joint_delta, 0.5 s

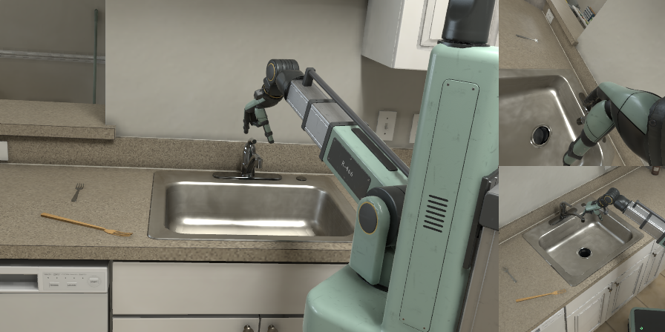R joints 29 107 95 95 0 -69 -17, 643 -318 1169, -6 -17 -98, 97 -25 -1, 72, tips 15 -12 123, 16 105 124, 6 44 74, -10 40 66. Torso joints 691. Camera -298 988 1600, 56 -76 -31, -79 -61 8

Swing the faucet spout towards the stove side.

R496405530530419607562499t500500500i500500500m500500500r500500500
